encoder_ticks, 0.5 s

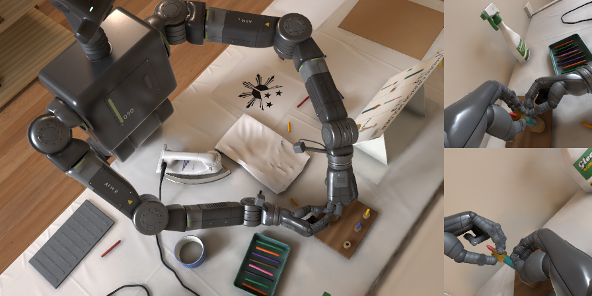R joints 47 -1 -82 46 98 34 47, 603 150 80, 41 91 0, 91 -41 0, 0, tips 18 50 119, 24 56 125, 5 43 119, -10 43 56, -22 42 51. L joints 80 36 -90 70 96 -45 -21, 606 159 126, 0 0 -100, -65 76 0, 11, tips 12 -32 124, 22 -53 123, 6 -63 125, -10 -43 56, -22 -42 51. Torso joints 302. Base. Camera 794 -282 1270, -41 29 -86, 75 65 -14
2578,2031,1119,2575,3159,2430,2582,0,18,50,119,24,56,125,5,43,119,-10,43,56,-22,42,51,2963,2455,1021,2842,3139,1537,1809,11,12,-32,124,22,-53,123,6,-63,125,-10,-43,56,-22,-42,51,302,0,0,2048

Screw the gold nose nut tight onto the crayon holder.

2579,2032,1118,2575,3157,2429,2585,0,15,46,122,23,52,124,6,49,124,-10,40,66,-21,39,58,2955,2450,1036,2824,3165,1522,1752,0,14,-55,115,22,-50,122,6,-48,119,-10,-43,56,-21,-41,51,302,0,0,2048
